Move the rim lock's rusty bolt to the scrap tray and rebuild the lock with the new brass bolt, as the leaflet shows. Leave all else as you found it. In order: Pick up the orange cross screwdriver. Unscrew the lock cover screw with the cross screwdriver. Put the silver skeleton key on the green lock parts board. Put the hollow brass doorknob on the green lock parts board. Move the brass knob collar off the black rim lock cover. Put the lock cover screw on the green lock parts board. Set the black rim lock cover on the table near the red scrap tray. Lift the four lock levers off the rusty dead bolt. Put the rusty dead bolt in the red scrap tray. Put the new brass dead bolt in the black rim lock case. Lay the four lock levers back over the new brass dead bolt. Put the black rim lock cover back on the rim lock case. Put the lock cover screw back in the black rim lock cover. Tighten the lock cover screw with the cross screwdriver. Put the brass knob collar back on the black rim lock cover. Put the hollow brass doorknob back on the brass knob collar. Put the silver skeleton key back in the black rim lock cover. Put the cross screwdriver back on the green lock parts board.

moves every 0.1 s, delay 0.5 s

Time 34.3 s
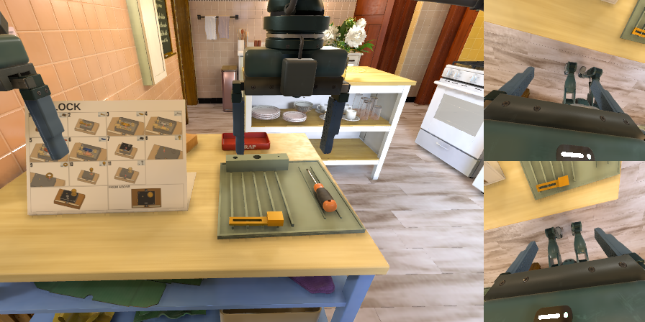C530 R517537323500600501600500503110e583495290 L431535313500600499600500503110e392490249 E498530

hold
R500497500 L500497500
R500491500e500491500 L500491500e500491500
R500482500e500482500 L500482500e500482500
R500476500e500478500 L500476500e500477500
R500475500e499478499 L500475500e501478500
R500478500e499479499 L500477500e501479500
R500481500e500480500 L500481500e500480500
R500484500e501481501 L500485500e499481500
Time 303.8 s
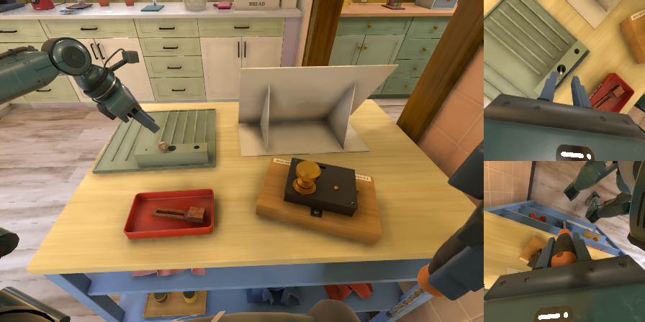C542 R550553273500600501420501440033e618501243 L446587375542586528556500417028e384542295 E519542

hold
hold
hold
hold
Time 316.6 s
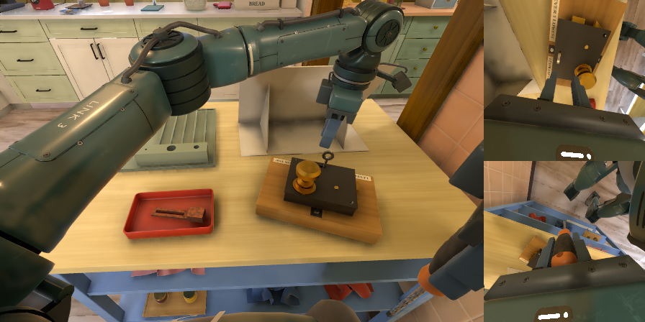C542 R550553273500600501420501440033e618500243 L542575348493600503465500406028e474528326 E519542

L451503483499507498500e448504495
L451503483499507498500e448505491
L456503485498507499500e453503488
L463503487498506499500e463504488
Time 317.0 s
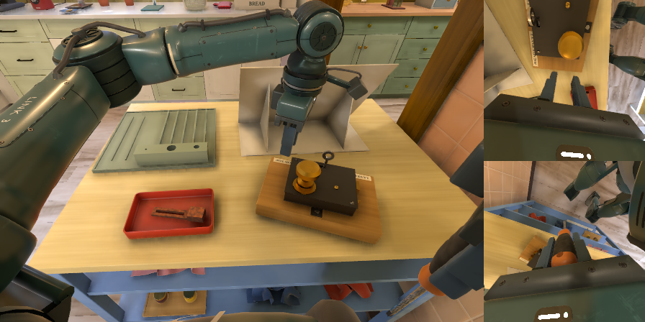C542 R550553273500600501420501440033e618500243 L520576341496600502455500411028e448531331 E519542

L471502490499504500500e470503489
L481501493499503500500e480502492
L489501496
hold
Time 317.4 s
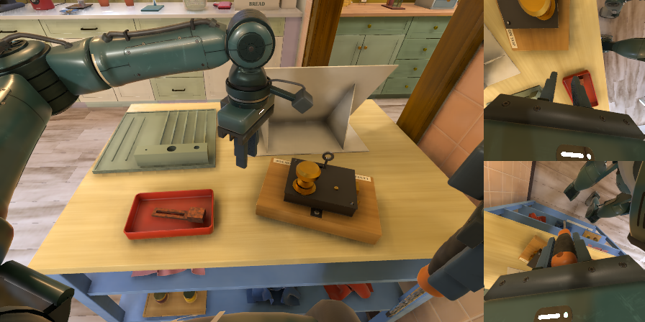C542 R550553273500600501420501440033e618500243 L500577334500600501446501416028e426532327 E519542

hold
L500501500500500500500
B499502497
L500500500 B495507487
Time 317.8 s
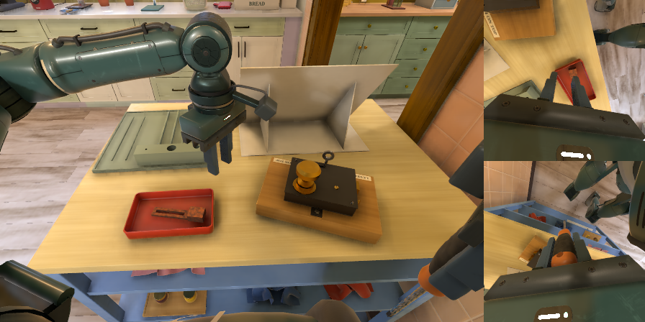C542 R550553273500600501420501440033e618500243 L491577331501600500442500418028e416533323 E519542

B491513475
B487519463
B483525452
B481530444
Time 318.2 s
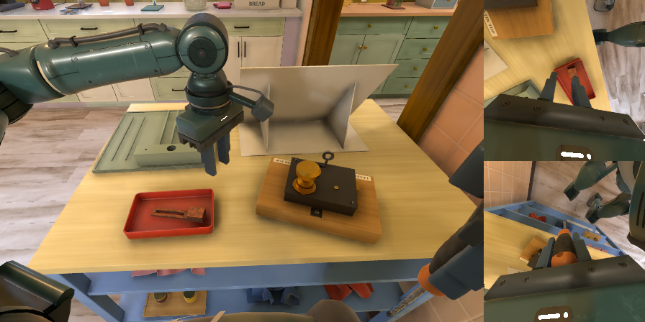C542 R550553273500600501420501440033e618500243 L490578331501600500442500418028e416534323 E519542

B479534438
B478536434
B478536434
B478535434
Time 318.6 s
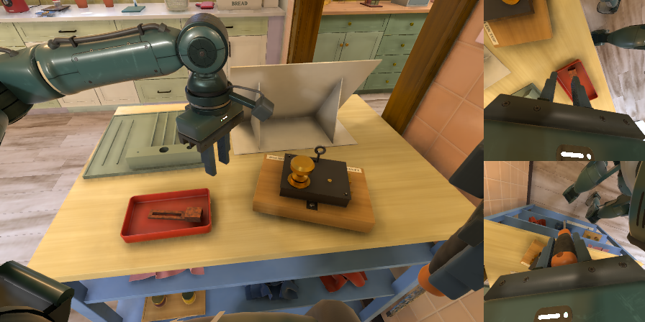C542 R550553273500600500420501440033e618500243 L490578331500600500442500418028e416534323 E519542

B479532439
B481529445
B484525453
B488520463
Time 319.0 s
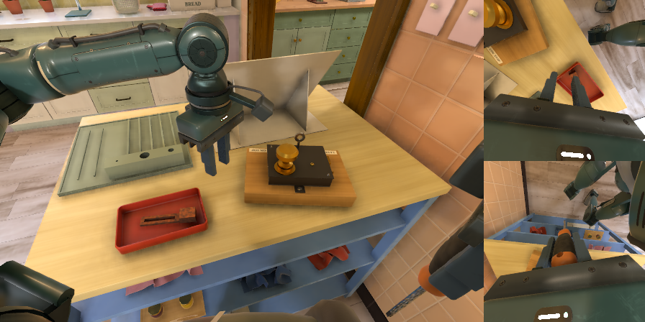C542 R550553273500600501420501440033e618500243 L490578331501600500442500418028e416534323 E519542

B492513475
B495506487
hold
hold
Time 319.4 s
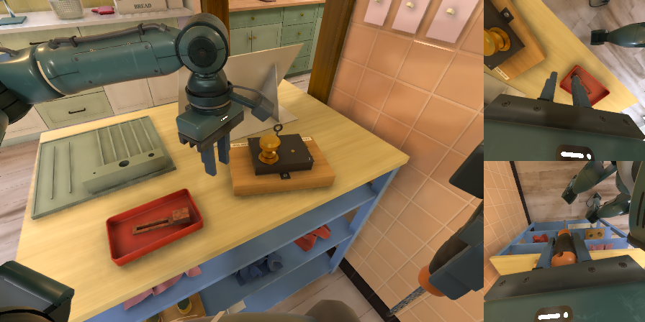C542 R550553273501600501420501440033e618500243 L490578331501600500442500418028e417534323 E519542

hold
hold
hold
R494501508502498503500
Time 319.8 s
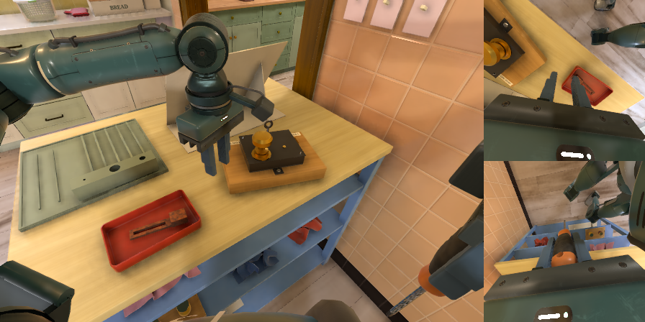C542 R550553273501600501420501440033e618500243 L490578331501600500442500418028e416534323 E519542

R487502517504495506500 L500499500500500499516
R479503528508492509500 L501492500497499495500
R473504537510491513500 L502483500494497489500
R468505543511489515500 L503473500490495482500
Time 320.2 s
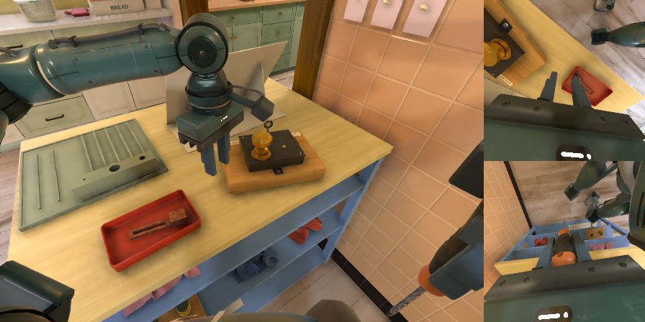C542 R550553273500600501420501440033e618500243 L490578331501600500442500418028e416534323 E519542

R466504545512488516500e496515520 L503464500486494477500
R465504546513488516500e495517521 L504460501485493474500
R466503545513488516500e496521521 L505461501485493474500
R466503544513488517500e494524522 L507466500486494474500
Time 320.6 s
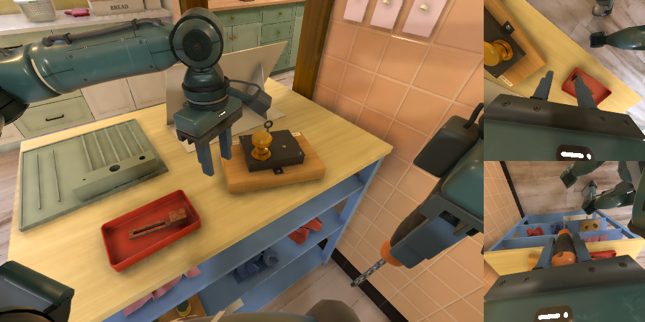C542 R541554284487599510427497432033e617504249 L491574331509599495444501417044e413534322 E519542

R467503543513488516500e493526522 L510473498487494476500
R471502538511490514500e492525520 L515490495492496486500
R476501531509492512500e493522516 L519506493497499495500
R483501523507494509500 L517512493
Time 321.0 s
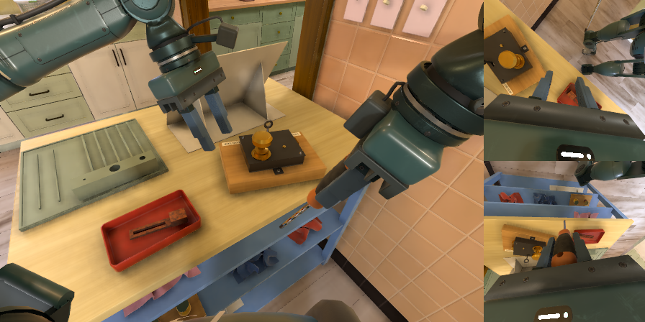C542 R527556304462590522442495419033e615512259 L493557331545586478454501411044e403536316 E519542

R489500515505496506500 L510510495
R494499507 L504506497
R498499502501499501500
hold
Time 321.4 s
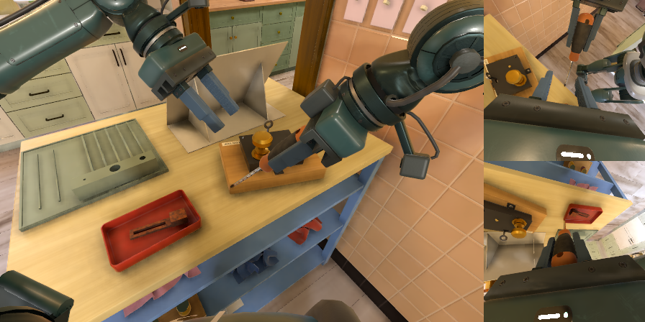C542 R514557320441576528456498410033e611522268 L499552329565571471459500409044e400539313 E519542

hold
hold
hold
hold
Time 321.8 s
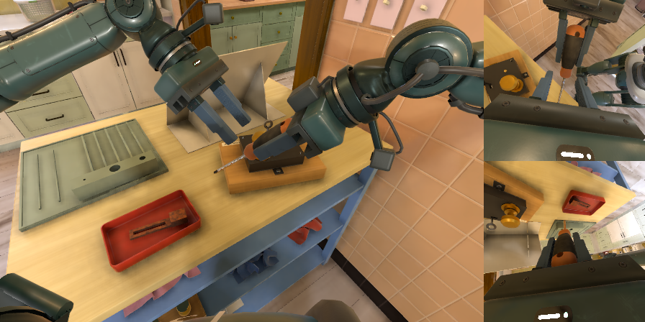C542 R511557324436571529460500409033e610525270 L502555328565571471459500409044e401540314 E519542

L502505498500499500500
L504510495499499500500
L507514493
L510514493
L510512495
L508509496
hold
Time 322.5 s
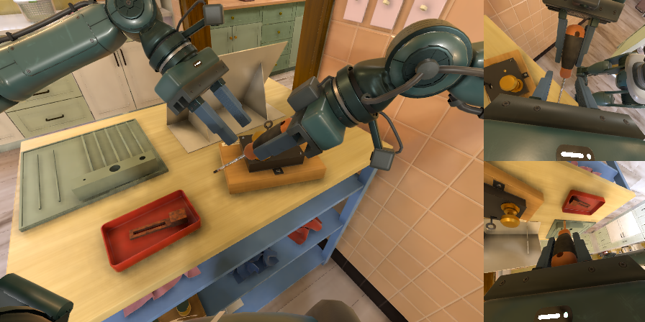C542 R511557324436571528460500408033e610525270 L502556327565571472460500408044e401540314 E519542

L501501500
hold
L500500500500500500460
L500500500500500500460
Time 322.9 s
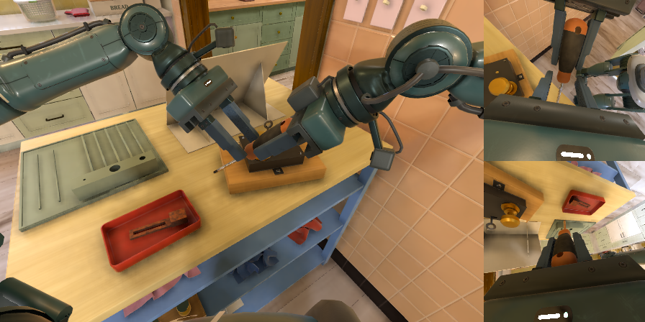C542 R511557324436571528460500409033e610525270 L506562325565571471460499408044e403542315 E519542

L500500500500500500461
hold
hold
hold
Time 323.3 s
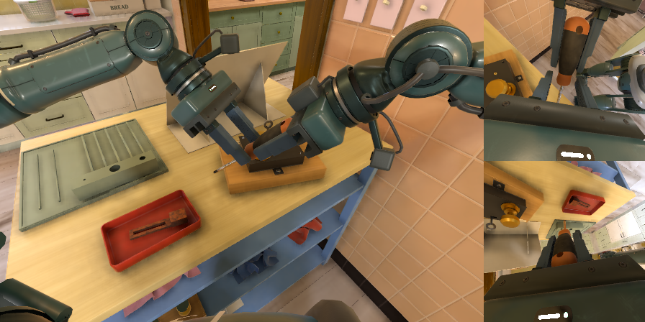C542 R511557324436571528460500409033e610525270 L507563324565570471460499408043e403542315 E519542

hold
hold
R500500500500500500513
hold
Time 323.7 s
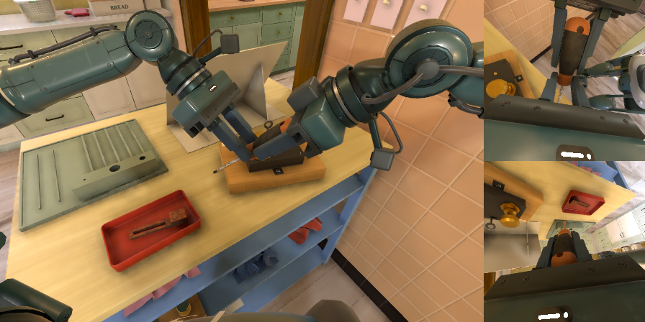C542 R511557324436571528460500408033e610525270 L507563325565570471460499408026e403542315 E519542

hold
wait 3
R506493497
R513486494
R521477491
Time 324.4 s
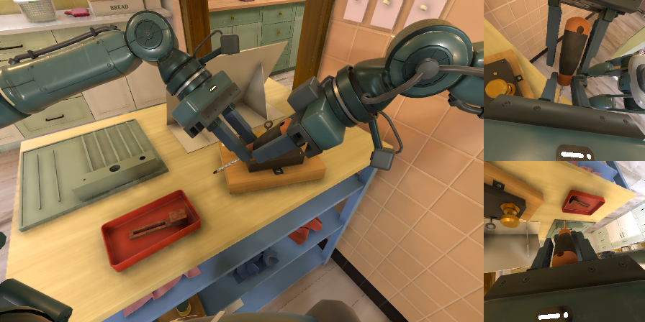C542 R511557324436571528460500408046e610525270 L507563324565570471460499408026e403542315 E519542

R525471489 L498500500500499500500
R524468489 L491502503499495501500
R519471489499502499500 L481504507497490503500
R519489488494510495500 L469507511495484504500
R523512486488518491500 L459510514493479505500
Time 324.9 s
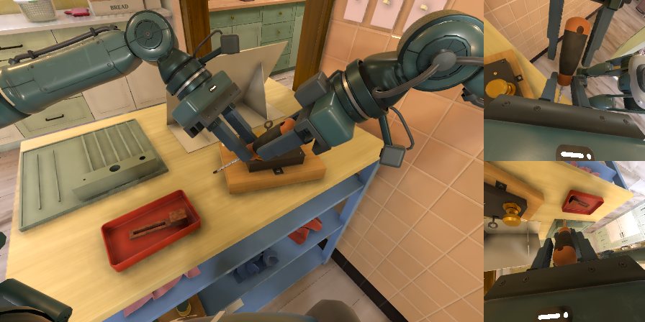C542 R515553322436571528460500408046e614524266 L507563324565570471460499408026e403542315 E519542

R529528481484523488500e506483482 L452511516492476506500
R535536477482526487500 L449512518492474507500
R537538474482528487500 L449512518492474507500
R537539473482528486500 L449512517492474507500
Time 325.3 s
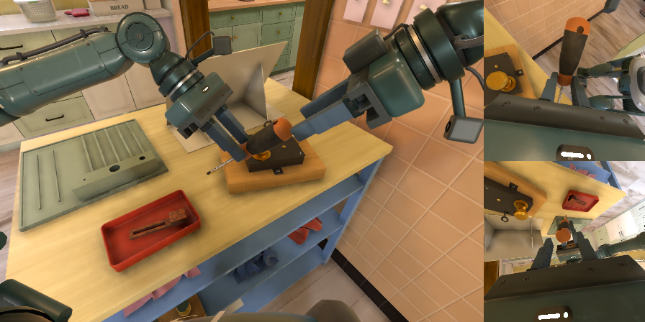C542 R525541317438572529457499410046e618519258 L501564327566572476470495405026e396542309 E519542

R537538473481528486500 L448512517492474507500
R536536473482527487500 L448513517492474507500
R531531476484524488500e500497498 L448513517492474507500
R525526480487519490500e499497500 L448512517492474507500
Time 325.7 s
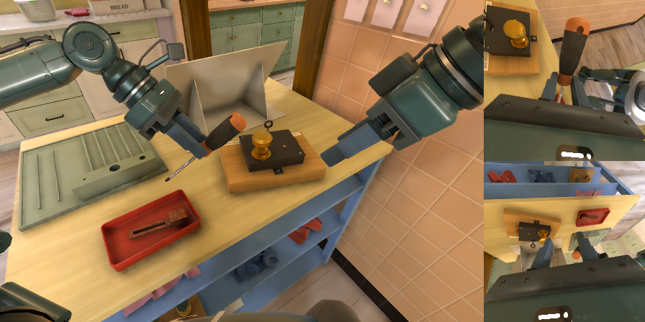C542 R538553308462588528427490433046e621514251 L480569334565576492508483402026e383540293 E519542

R519519485490514492500 L446512517492473507500
R512512490494509495500 L448513516492474507500e495500487
R506506495497505498500 L446513516492474507500e497502491
L447512516492474507500
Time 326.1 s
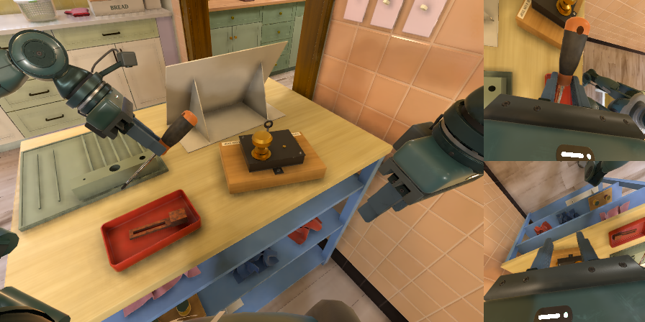C542 R554570296489599513405493471046e622513248 L457574341557582507547474416026e377538280 E519542

R500500500 L446512515492473507500
L446512515492474507500
L447511515492474507500
L448512515492474507500
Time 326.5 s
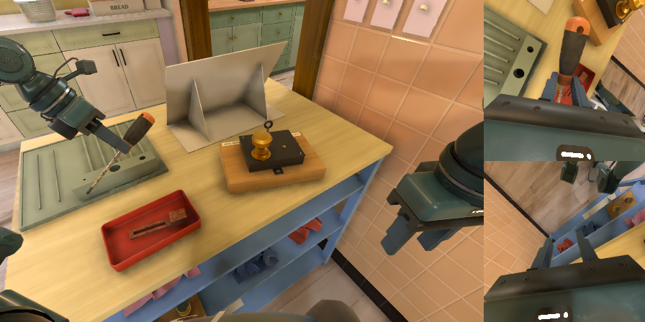C542 R561577291500600501400500491046e622513248 L434580349543589516579472445026e375537274 E519542

L448512514492474507500
L448512514492474507500
L450511513492475507500
L454511512493476507500
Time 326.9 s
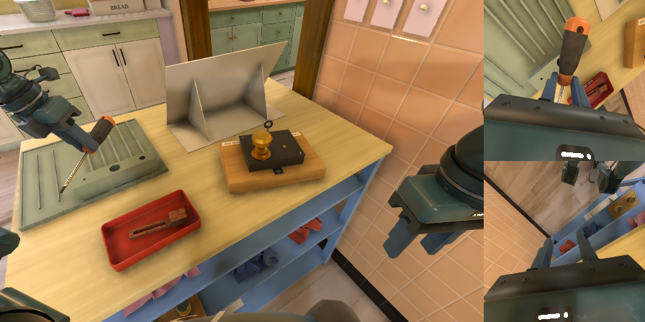C542 R561577290500600500400500491046e622513248 L410586355526595518596477484026e375537274 E519542

L462511510493478506500
L469513508494481505500
L477520506497488504500
L486526504
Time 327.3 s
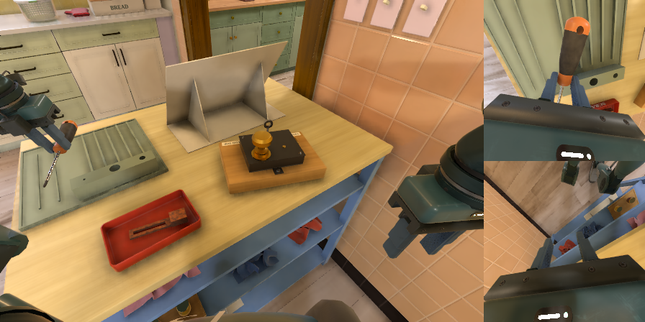C542 R561577290500600500400500491046e622513248 L387591362509599513596488525026e377538281 E519542

L493523503
L498516501
L501508501
hold
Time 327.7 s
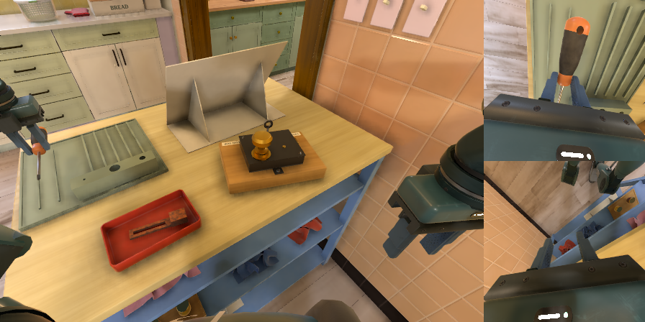C542 R561577290500600500400500491046e622513248 L370597365498600504584499554026e381541289 E519542

hold
hold
hold
hold
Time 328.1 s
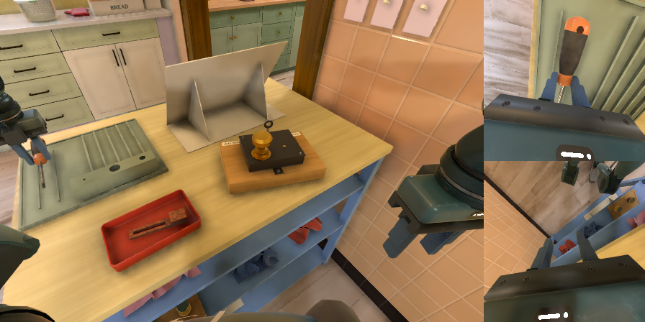C542 R561577290500600500400500491046e622513248 L368605366497600504583500555026e381543290 E519542

hold
L500501499
L500503498
L500504498
L499504498
L499504497
L500505497
L500505497
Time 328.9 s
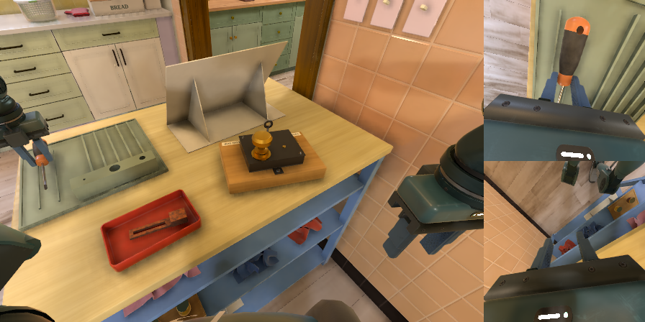C542 R561577290500600500400500491046e622513248 L368606366497600504583500555026e381543290 E519542

L499504498
L499504498
L499504498
L500505498
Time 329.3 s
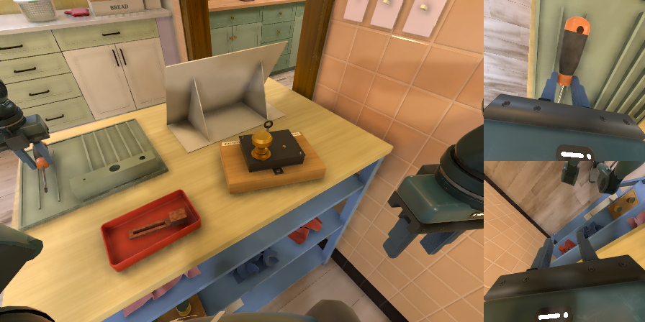C542 R561577290500600500400500491046e622513248 L368608365497600504583500555026e381543289 E519542

L500505499
L500505500
L500505500
L500505500
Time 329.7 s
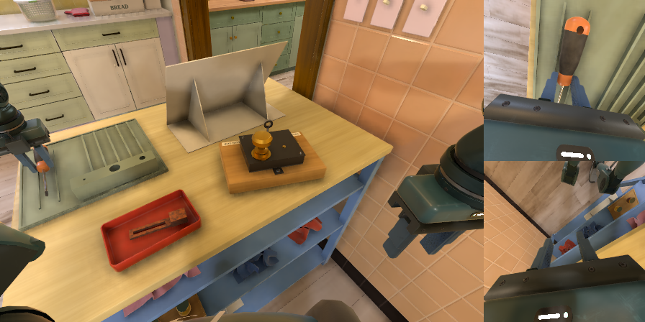C542 R561577290500600500400500491046e622513248 L367610364497600504583500555026e381543289 E519542

L500506500
L500500500
hold
hold
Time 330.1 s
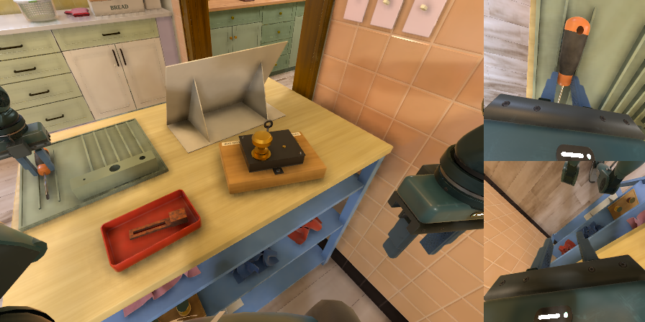C542 R561577290500600500400500491046e622513248 L367612364497600504583500555026e381543289 E519542

hold
hold
hold
L500500500499499500516
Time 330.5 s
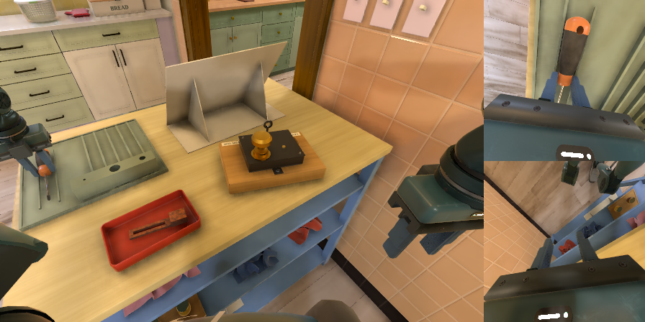C542 R561577290500600500400500491046e622513248 L367612364497600504583500555026e381543289 E519542

hold
L500500500500500500500
hold
hold
hold
